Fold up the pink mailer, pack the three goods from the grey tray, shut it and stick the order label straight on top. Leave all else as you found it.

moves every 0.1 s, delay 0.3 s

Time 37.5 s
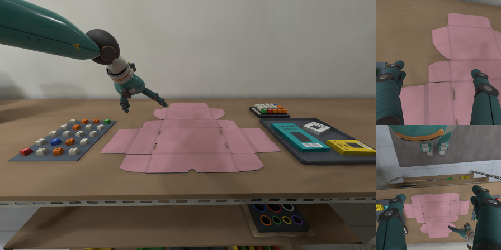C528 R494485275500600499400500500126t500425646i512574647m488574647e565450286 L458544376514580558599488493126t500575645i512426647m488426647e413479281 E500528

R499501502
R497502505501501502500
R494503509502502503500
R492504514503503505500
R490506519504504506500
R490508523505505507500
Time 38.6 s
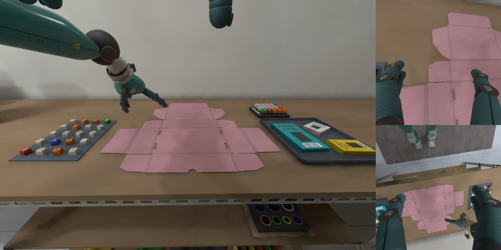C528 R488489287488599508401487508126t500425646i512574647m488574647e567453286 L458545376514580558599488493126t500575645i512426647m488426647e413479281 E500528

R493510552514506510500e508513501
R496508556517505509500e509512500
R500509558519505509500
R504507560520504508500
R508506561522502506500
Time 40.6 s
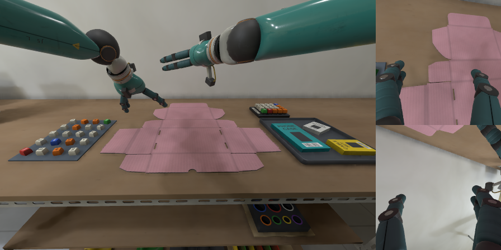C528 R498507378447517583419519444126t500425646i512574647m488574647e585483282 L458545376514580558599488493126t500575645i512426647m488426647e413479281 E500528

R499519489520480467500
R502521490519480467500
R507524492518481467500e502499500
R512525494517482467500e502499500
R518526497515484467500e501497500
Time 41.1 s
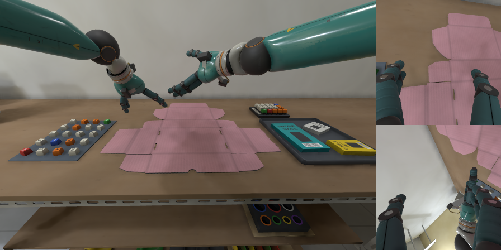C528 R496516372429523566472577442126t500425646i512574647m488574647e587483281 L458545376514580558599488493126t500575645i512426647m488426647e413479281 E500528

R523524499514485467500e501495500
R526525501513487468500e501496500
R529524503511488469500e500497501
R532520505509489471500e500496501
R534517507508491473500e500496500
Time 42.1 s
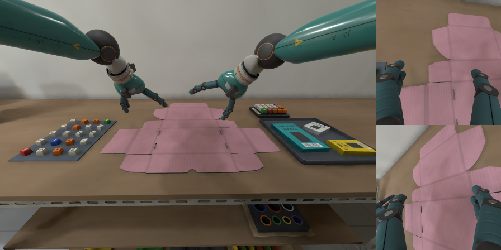C528 R521541372454571553583556496126t500425646i512574647m488574647e589480281 L458545376514580558599488493126t500575645i512426647m488426647e413479281 E500528

R524502506503497485500e500498500
R520501505502498488500e500498500
R516500504502499490500e500499500
R511500502501499493500
R506500501501499496500
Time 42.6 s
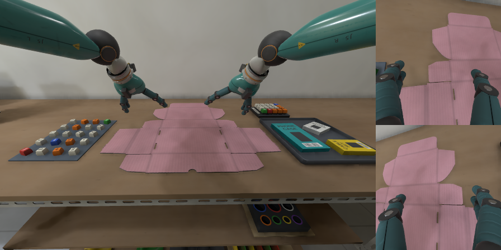C528 R536544375475579556597525507126t500425646i512574647m488574647e589479281 L458545376514580558599488493126t500575645i512426647m488426647e413479281 E500528

R503500501
R500500500500500499500
R500500500
hold
Rt500501500i500499500m500499500 Lt500499500i500501500m500501500
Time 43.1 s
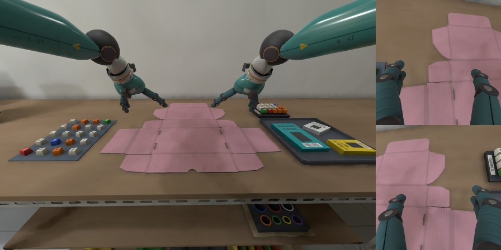C528 R543545377485580558599512510126t500425646i512574647m488574647e589479281 L458545376514580558599488493126t500575645i512426647m488426647e413479281 E500528

Rt500509500i500491500m500491500 Lt500491500i500509500m500509500
R500500500500500501500t500512500i500488500m500488500 L500500500501500501500t500488500i500512500m500512500
Rt500511500i500489500m500489500 Lt500489500i500511500m500511500
Rt500508499i500490499m500490499 Lt500492500i500511500m500511500
Rt500506500i500489500m500489500 Lt500493500i500511500m500511500
Rt500506500i500489500m500489500 Lt500494500i500511500m500511500
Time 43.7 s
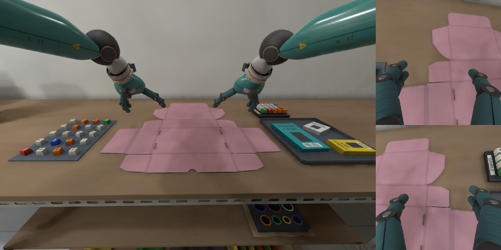C528 R543545377485580558599511509115t500433646i512565647m488565647e589479281 L458545376513580559599489493116t500567646i512434647m488434647e413479281 E500528

Rt500506500i500490500m500490500 Lt500494500i500510500m500510500
Rt500507500i500496500m500496500 Lt500494500i500504500m500504500
Rt500508500i500496500m500496500 Lt500493500i500504500m500504500
Rt500500501i500497500m500497500 Lt500501500i500501500m500501500
Rt500512500i500487499m500487499 Lt500493500i500509499m500509499
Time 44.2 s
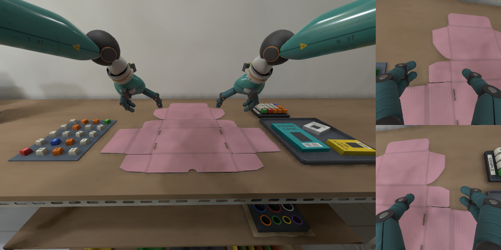C528 R543545377485580558599512509088t500444646i512550647m488550647e589479281 L458545376513580559599489493089t500556646i512450647m488450647e413479281 E500528

Rt500503500i500499500m500499500 Lt500498500i500501500m500501500
Rt500503499i500498500m500498500 Lt500497500i500501500m500501500
R501504501t500509499i500493499m500493499 L500505501t500490499i500507500m500507500
R501510502t500504495i500497493m500497493 L500513501t500494496i500505494m500505494
R501515502t500506492i500498493m500498493 L501519501t500491490i500504493m500504493
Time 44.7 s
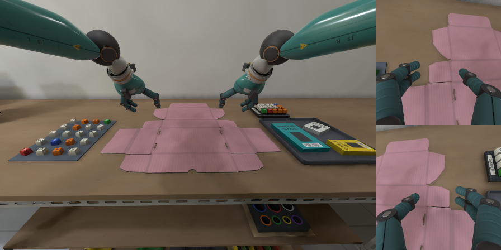C528 R543545377485580558599512509069t500455646i512540646m488540646e589479281 L458545376513580559599489493075t500549646i512457646m488457646e413479281 E500528

R502515502t500501493i500501493m500501493 L500519502t500497493i500501493m500501493
R502515502t500503494i500498494m500498494 L500518502500499500500t500496493i500502493m500502493
R501514502500499500500t500502496 L501519501t500495498i500502500m500502500
R501516501t500508500i500495500m500495500 L501520500t500486499i500510499m500510499
R500519501t500516498i500489498m500489498 L500521500t500502501i500501498m500501498
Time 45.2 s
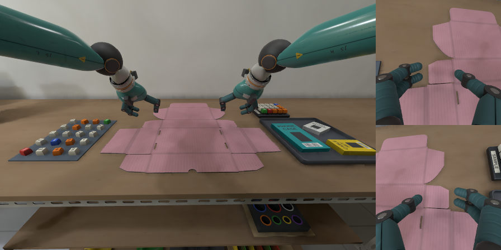C528 R543550378485580558599512509059t500461639i512537640m488537640e588482281 L458551377513580559599489493060t500539639i512462640m488462640e415483281 E500528

R500516500t500499498i500501499m500501499 L499516500t500501499i500500499m500500499
R500507500t500499500i500498498m500498498 L500508500t500495498i500505497m500505497
Rt500504498i500496497m500496497 Lt500503498i500498499m500497499
Rt500495499i500504500m500504500 Lt500499499i500501499m500501499
R500501500t500494499 Lt500506499i500495500m500495500
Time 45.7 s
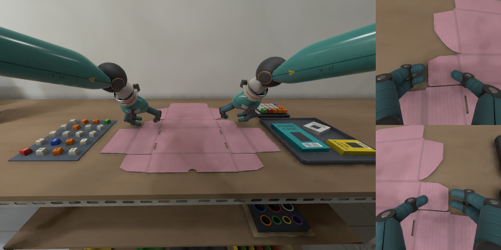C528 R544559379484580558599512510039t500472635i512529635m488529635e584487281 L458561377512580559599489494050t500534637i512467637m488467636e419489281 E500528

L500500500m500495500
R500501501t500497500 L500501501m500494500
R500502502
R499502502
R499502501 Lm500497501
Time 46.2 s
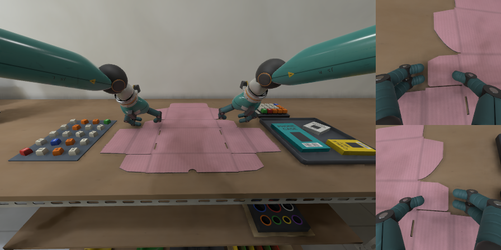C528 R544559379484580558599512510053t500464634i512534635m488534635e584488281 L459562377512580559599489494052t500535634i512466636m488467635e419489281 E500528

R499501501 L500502501
R499501501
hold
Lm500497502
Lm500496502
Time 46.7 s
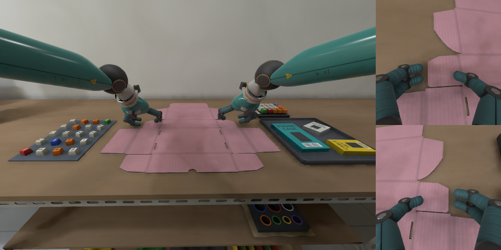C528 R544560379484580558599512510054t500464634i512535635m488535635e583489282 L459562378512580559599489494054t500536634i512465636m488465634e420490281 E500528

hold
R500500501
R500501502 Lm500496503
R500502502
R500502502
R500502502
R499502502
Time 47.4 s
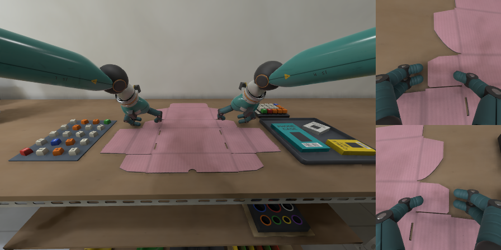C528 R544560380484580558599512510054t500464634i512535635m488535635e582489282 L459562378512580559599490494055t500536634i512465636m488464635e420490281 E500528

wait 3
R500500501
R500501501
R499502502
R499502502 L500502500
R500502502
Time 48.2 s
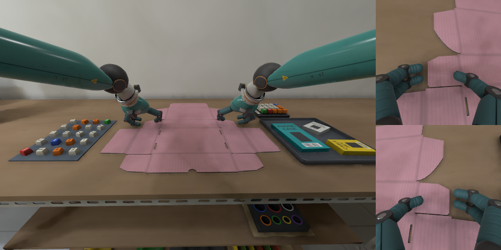C528 R543561380485580558599512510054t500464634i512535635m488535635e581490282 L459562378512580559599490494055t500536634i512465636m488465635e420490281 E500528

R500502502
L499503501
hold
R500502501
Rm500501501 L500503500m500496501
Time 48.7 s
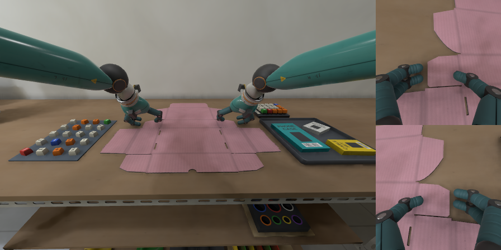C528 R543562381485580558599512510054t500464634i512535635m488535635e579491282 L459562378512580559599490494055t500536634i512465636m488464636e420489281 E500528

hold
R499501500
R500501495 L500501499
R500500490m500502501 L502500497
R499501486 L503500492
R496501483 L503500486m500498500
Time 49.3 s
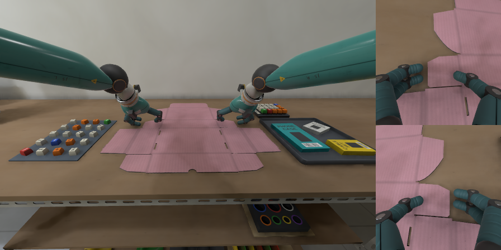C528 R543562381485580558599512510054t500464634i512535635m488535635e579491282 L459562378512580559599490494055t500536634i512465636m488464636e420490281 E500528

R494501480m500501501 L499500480499500499500
R493501477498500500500 L496500478498500499500m500501500
R493501476 L494500477498500500500m500501500
R493501476498500501500 L494500476498500500500m500502499
R493501476498500501500m500499500 L493501476498500500500m500502499
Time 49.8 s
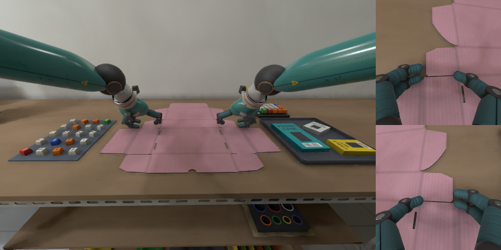C528 R541562372485580558599511510055t500464634i512535635m488537636e587488280 L459561371513580558599489494056t500536634i512465636m488461636e414488280 E500528

R493501476498500500500 L494500477498500500500m500502499
R492501477498500500500 L494500477498500500500
R492501477497500500500m500498500 L494500477498500500500
R492501476 L493501477498500500500m500501500
R493501479498500501500 L494501480498500499500
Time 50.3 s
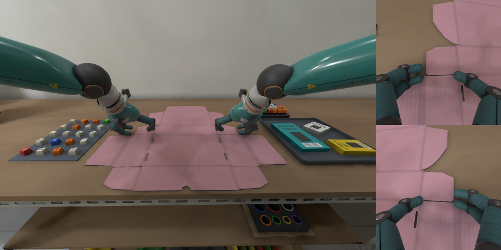C528 R538562359485582555599511510055t500464634i512535635m488537636e595486278 L456561358512582556599489494055t500536634i512465636m488463635e403486275 E500528

R496500488 L497500488
Rm500499499 L499500496499500500500
hold
hold
R498482499e502486502 L502481497500499500500t500497497i500504495m500504495
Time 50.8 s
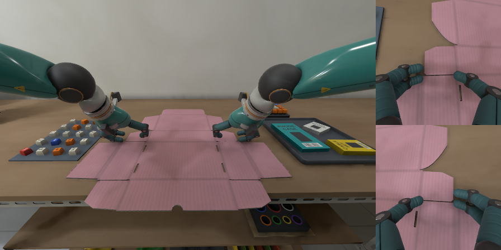C528 R535562350485584552599512510054t500464634i512535635m488535636e598486276 L454561348513584553599488495055t500536634i512465636m488464635e396484271 E500528

R494465497498500499500t500498503i500504506m500505506 L505464491499496498500t500496499i500502500m500502500
R484469494490501497500t500488512i500512512m500513512 L510469481498486494500t500490498i500507499m500508499
R473488488481502494500m500511510 L515492470495477491500t500499497i500501497m500501498e500501500
R464497486476502492500t500492507i500506505 L519501466494473489500t500497500i500505498m500505498
R462498485475502492500i500501501 L519502465495473489500t500492498i500508496m500508496
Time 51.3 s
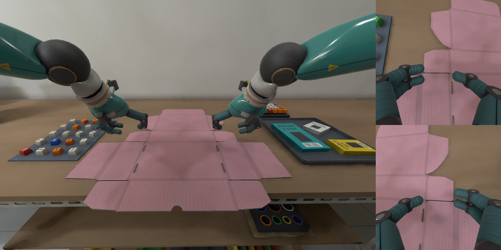C528 R533553349485585550599512509059t500462636i512538639m488538638e599480277 L455552346512584553599486500049t500533632i512467634m488467633e394480271 E500528

R461499483475502492500 L519503463495473489500t500502500i500499499m500499499
R463500483477502493500 L520502462495472489500t500504498i500496499m500496499
R476500489485502496500 L520502463495472489500t500507499
L520503463494472489500
L520503463495473489500t500501500e514518502
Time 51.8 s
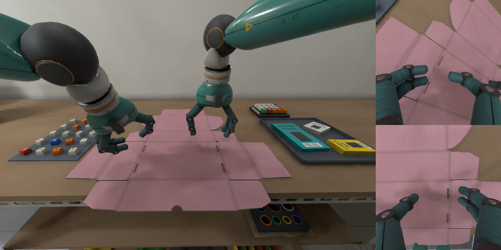C528 R514551339499600509600501503078t500452646i512547646m488547646e573476286 L465552326504587549582469548038t500528630i512473630m488473630e395485271 E500528

L520503463495473489500
L519503463494472489500
L519503463494472489500
L519502463495472489500
L518502466495474489500e516520499
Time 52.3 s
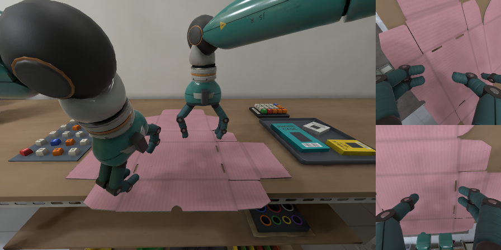C528 R510551337501600500600499502078t500452645i512547646m488547646e562478287 L475554306499591542540462583047t500533629i512468630m488469630e402496272 E500528

L511502479497484493500e510508501
L504501493
hold
hold
hold
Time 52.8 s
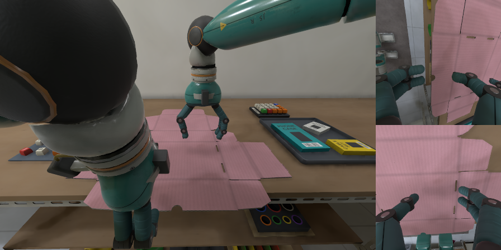C528 R510551337501600500600499502078t500452645i512547646m488547646e562478287 L484555291499594535498465594047t500533629i512468630m488468630e410506271 E500528

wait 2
R500514500 L498513502503500500500
R500527500500501500500 L496527505507501500500
R500528499 L496533506508501500500
R500516500 L496529505508501500500
R500508500 L498517502
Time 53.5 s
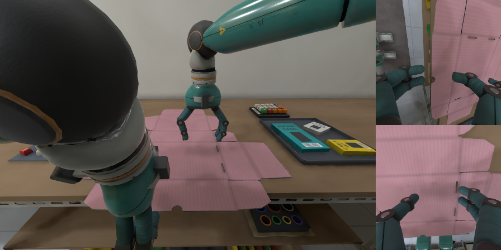C528 R510555337501600500600499501078t500452645i512547646m488547646e562479287 L483558291499593538498462593047t500533629i512468630m488468630e410507270 E500528

L499506501502500500500
R500501500
hold
R500502500
R500504500
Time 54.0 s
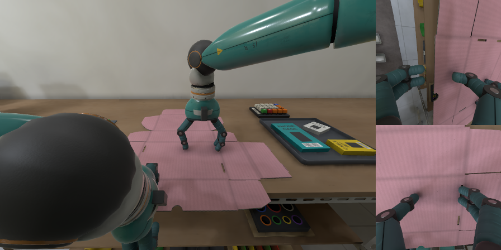C528 R510561337501600500600499501078t500452645i512547646m488547646e560484286 L482568293499589546500454589047t500533629i512468630m488468630e408513266 E500528

R500507500
R500509500
R500512500
R501514500t500498501 L500500501
R501515500m500499501
hold
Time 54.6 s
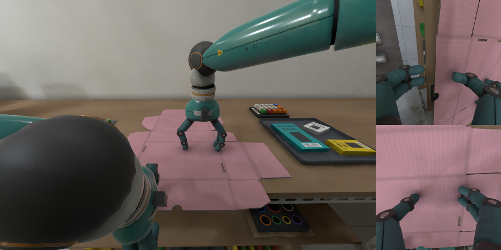C528 R510562338500600500600500501077t500453645i512547646m488547646e560484286 L482568293499589546499454589047t500533629i512468630m488468630e408513266 E500528

Rt500497501
Rt500496501
Rm500498502
hold
Rt500495502
Rm500498502 L500499504
L500498514
Rt500494501 L500496524
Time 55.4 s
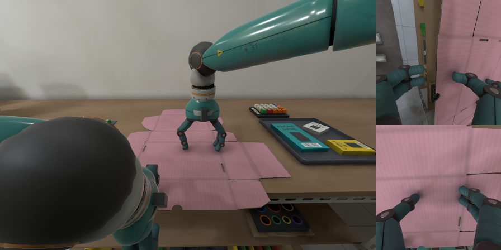C528 R509562338499600500600501501077t500454645i512547646m488548646e560484286 L482569293499589546500454589047t500533629i512468630m488468630e408513266 E500528

Rm500498501 L500492524499500499500
R501515499 L500487518498500499500
Rt500494500 L500480515497500500500
Rt500494500m500498501 L500475514496500500500m500501500
Rt500494500 L500474517496500500500m500503500
